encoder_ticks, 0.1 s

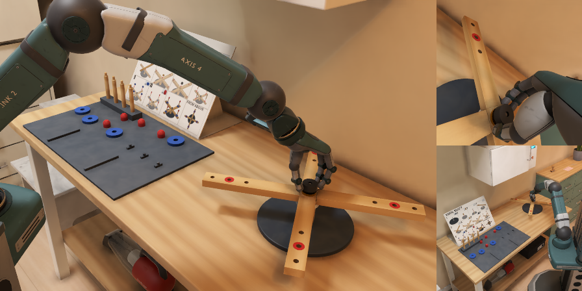R joints 74 39 83 20 -13, 250 -653 113, -13 -7 -99, 44 -90 0, 33, tips 15 23 124, 24 71 125, 7 70 126. Torso joints 474. Base. Camera -559 -531 655, 87 9 -49, 11 -99 1
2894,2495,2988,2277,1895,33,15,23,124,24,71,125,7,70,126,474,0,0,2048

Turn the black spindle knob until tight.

2893,2495,2987,2277,1896,9,16,41,120,23,60,124,6,59,123,474,0,0,2048
